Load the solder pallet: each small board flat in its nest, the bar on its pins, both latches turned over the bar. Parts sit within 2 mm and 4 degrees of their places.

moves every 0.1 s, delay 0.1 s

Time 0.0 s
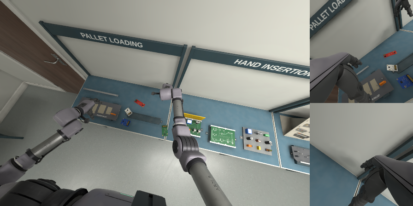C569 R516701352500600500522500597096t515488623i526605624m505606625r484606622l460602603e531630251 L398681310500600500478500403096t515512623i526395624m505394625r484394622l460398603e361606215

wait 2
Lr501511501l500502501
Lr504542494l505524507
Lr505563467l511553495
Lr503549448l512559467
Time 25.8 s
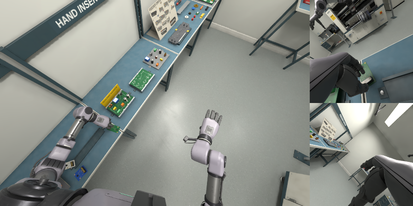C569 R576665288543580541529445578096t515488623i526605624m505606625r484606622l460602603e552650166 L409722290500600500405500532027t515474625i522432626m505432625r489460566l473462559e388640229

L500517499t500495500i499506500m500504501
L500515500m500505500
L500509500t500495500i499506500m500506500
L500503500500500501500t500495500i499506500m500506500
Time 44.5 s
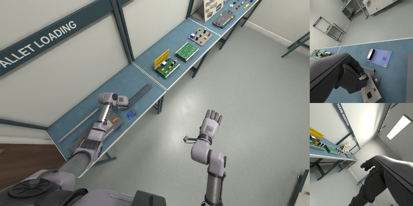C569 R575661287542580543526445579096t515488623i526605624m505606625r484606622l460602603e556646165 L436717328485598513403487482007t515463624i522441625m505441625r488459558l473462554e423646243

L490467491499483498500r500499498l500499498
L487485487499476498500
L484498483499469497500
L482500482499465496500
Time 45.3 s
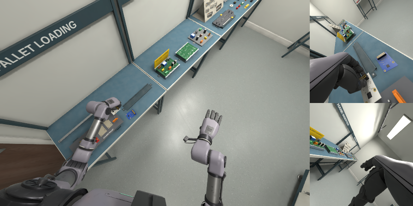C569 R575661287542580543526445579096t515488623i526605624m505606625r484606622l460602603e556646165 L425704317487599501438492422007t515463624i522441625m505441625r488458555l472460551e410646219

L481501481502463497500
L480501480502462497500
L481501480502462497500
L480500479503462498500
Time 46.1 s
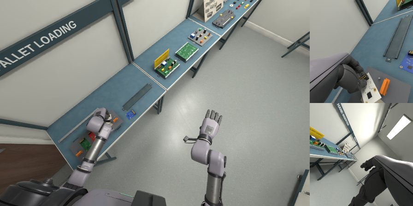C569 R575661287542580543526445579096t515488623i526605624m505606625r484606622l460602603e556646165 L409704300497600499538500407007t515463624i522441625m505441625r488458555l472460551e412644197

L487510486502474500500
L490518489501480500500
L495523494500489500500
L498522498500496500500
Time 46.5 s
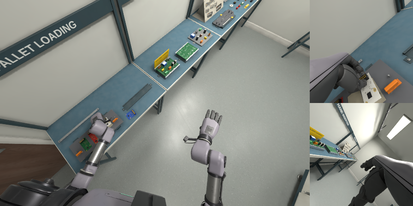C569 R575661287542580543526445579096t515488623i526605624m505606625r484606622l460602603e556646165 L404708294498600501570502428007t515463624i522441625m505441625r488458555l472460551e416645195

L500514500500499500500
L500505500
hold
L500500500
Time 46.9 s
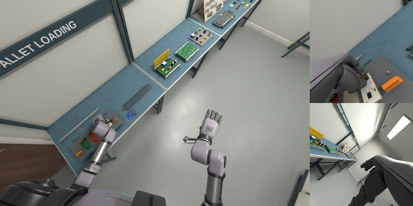C569 R575661287542580543526445579096t515488623i526605624m505606625r484606622l460602603e556646165 L403714293498600501573502431007t515463624i522441625m505441625r488458555l472460551e418646196

Lt504475490i499515494l500499500
hold
hold
L500502500
L500504499501500501500
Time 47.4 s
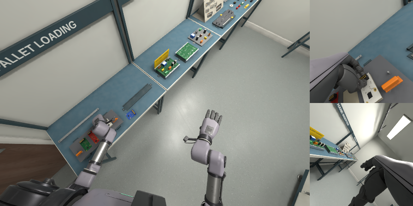C569 R575661287542580543526445579096t515488623i526605624m505606625r484606622l460602603e556646165 L403714293498600501573502431007t515464624i521441625m505442625r488458555l472460551e418646196

L500505500
L499505499
L499504500
L500504500
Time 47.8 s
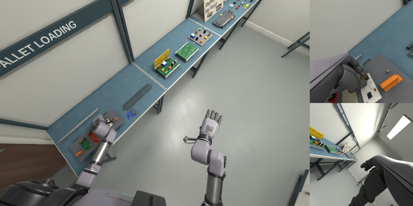C569 R575661287542580543526445579096t515488623i526605624m505606625r484606622l460602603e556646165 L403716293497600502573504431007t515464624i521441625m505442625r488458555l472460551e419646196

hold
L500502500
L500501500
hold
hold
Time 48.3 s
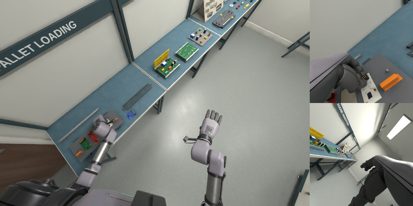C569 R575661287542580543526445579096t515488623i526605624m505606625r484606622l460602603e556646165 L403717293497600502573504431008t515464624i521441625m505442625r488458555l472460551e419646197

L500502500t502487495i499508497m500507497
Lt500499500i500501500m500501500
Lt500501500i500499500m500499500
L500501500i500499500
Lt500501500i500499500m500499500
Li500499500m500499500
Lt500505500i500495500m500495500r500500501
Lt500510500i501493500m500492500r500502505l500502504
Lt500511500i500495500m500494500r500501505l501503506
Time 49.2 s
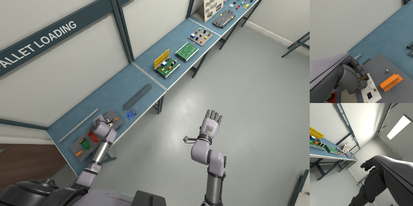C569 R575661287542580543526445579096t515488623i526605624m505606625r484606622l460602603e556646165 L403716293497600502573504431013t515466624i522438626m505438625r488458556l472460551e419646197

Lt500510500r500501505l501502506
L500499499r500501505l500501504
L501490499500501500500r500501505
L502479500500503500500t500500501
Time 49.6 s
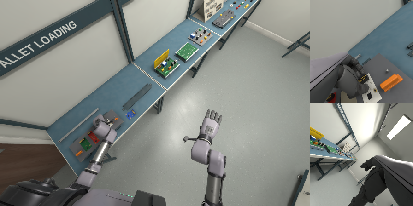C569 R575661287542580543526444579096t515488623i526605624m505606625r484606622l460602603e556646165 L403716293497600502573504431029t515477624i522433626m505432625r489459562l473462558e419646197

L508471504500508500500t500497501l500500501
L516471507500514500500t500496500
L525482510499522500500
L531493512499529500500t500498500
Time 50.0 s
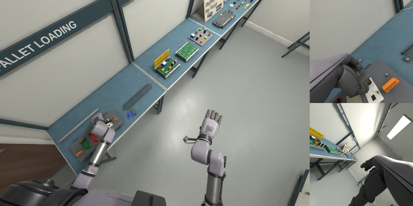C569 R575661287542580543526445579096t515488623i526605624m505606625r484606622l460602603e556646165 L406706295497600502565504424028t515476625i522433626m505432625r489460566l473463559e417645194

L535499514499533500500
L536500516499534499500
L537500516499535499500
L538500516500536499500
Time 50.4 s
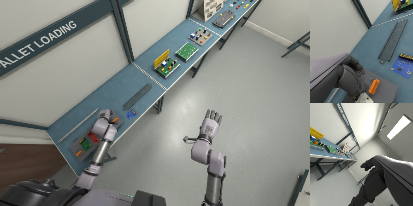C569 R575661287542580543526444579096t515488623i526605624m505606625r484606622l460602603e556646165 L419705300498600502527502404026t515474625i522433626m505432625r489460566l473463559e420646196

L539500516500536499500
L537500516499535499500
L538499516499536499500
L537499515499535499500
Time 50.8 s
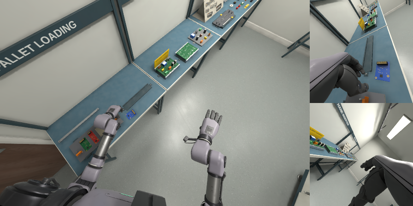C569 R575661287542580543526444579096t515488623i526605624m505606625r484606622l460602603e556646165 L435705307499600502477501403026t515474625i522433626m505432625r489460566l473463559e423648203

L536500514499534499500
L533503514499531499500
L527514511499525499500
L520527508499518500500
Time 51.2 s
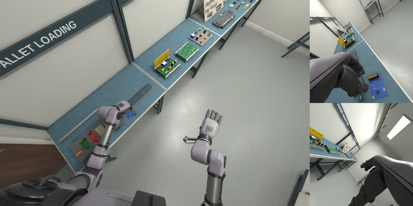C569 R575661287542580543526444579096t515488623i526605624m505606625r484606622l460602603e556646165 L449705314500600501435501424026t515474625i522433626m505432625r489460566l473463559e427650216

L511531504499510500500
L504526502500504500500
L500515500500501500500
hold
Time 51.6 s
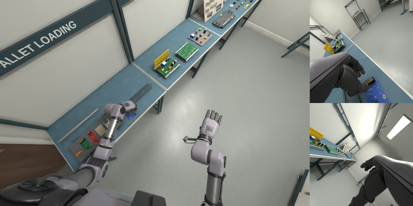C569 R575661287542580543526444579096t515488623i526605624m505606625r484606622l460602603e556646165 L454716316500600500423500436026t515474625i522433626m505432625r489460566l473463559e431651224

L500500500
hold
hold
hold
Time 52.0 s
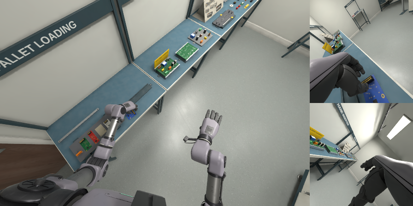C569 R575661287542580543526445579096t515488623i526605624m505606625r484606622l460602603e556646165 L454717316500600500423500436026t515474625i522433626m505432625r489460566l473463559e432651224

L500507500
L500513500t500498500i500503500m500502500
L501515500t500494500i499506500m500505500
L500513500m500505500
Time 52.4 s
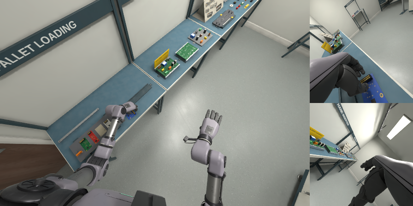C569 R575661287542580543526445579096t515488623i526605624m505606625r484606622l460602603e556646165 L454720316500600500423500436024t515473625i522434626m505434625r489460566l473463559e432651225

L500509500t500495500i499506500m500505500
Lt500495500i499506500m500505500
Lt500495500i499506500m500505500
Lt500494500i500501499m500505500
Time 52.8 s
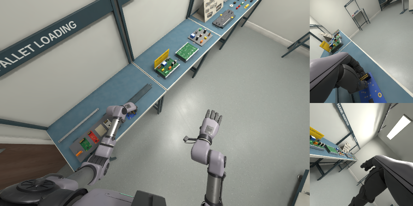C569 R575661287542580543526444579096t515488623i526605624m505606625r484606622l460602603e556646165 L455723316500600500423500436011t515467625i521441626m505440626r489460566l473463559e433651226

Lt500494498i500505498m500502499
Lt501483494i499511496m500507496r500500498l500500498
Lt503474488i499516494m500512493r500500497
Lt504472487i499517493m500513493r500500497l500500497
Lr500500497
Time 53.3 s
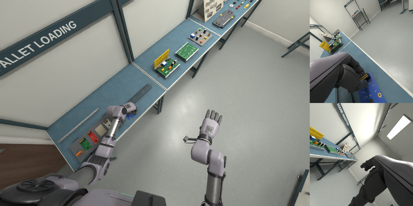C569 R575661287542580543526445579096t515488623i526605624m505606625r484606622l460602603e556646165 L455723316500600500423500436007t515464624i521442626m505442625r489460563l473463558e433651226

Lt504473488r500500497l500500498
Lr500500497l500500498
hold
L500499499r500499497l500499498
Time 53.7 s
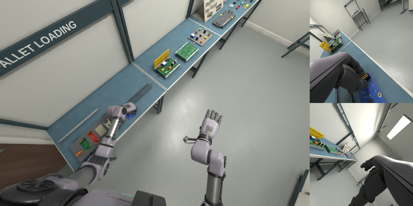C569 R575661287542580543526445579096t515488623i526605624m505606625r484606622l460602603e556646165 L455723316500600500423500436007t515464624i521442626m505442625r489460560l473462555e433651226

L500491500
L499480500500499500500r500499498l500499498
L498465500500498500500
L494458497499496500500r500499499l500499498
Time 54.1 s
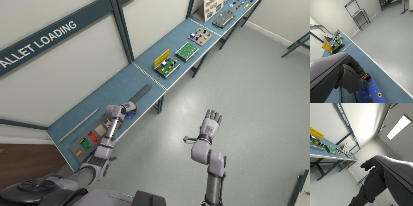C569 R575661287542580543526445579096t515488623i526605624m505606625r484606622l460602603e556646165 L454718316500600500423500436007t515464624i521442626m505442625r488459557l473461553e432651224

L486463493500489500500
L475477487500481500500
L466490482500474500500
L460497480500470500500
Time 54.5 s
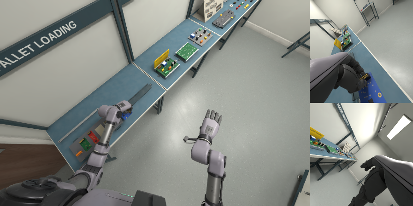C569 R575661287542580543526445579096t515488623i526605624m505606625r484606622l460602603e556646165 L447705312500600500437500423007t515464624i521442626m505442625r488458556l472461551e427650216

L456500478500467500500
L455501477500466500500
L453501476501464500500
L453500476501464500500
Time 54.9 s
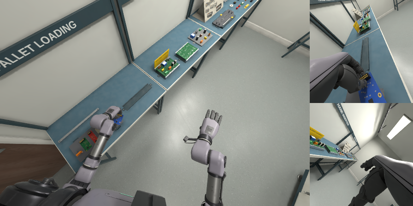C569 R575661287542580543526445579096t515488623i526605624m505606625r484606622l460602603e556646165 L430704303500600500479500402007t515464624i521442626m505442625r488458556l472461551e417647201

L454500476500465501500
L454501477500465501500
L454501477500465501500
L454501477500465501500
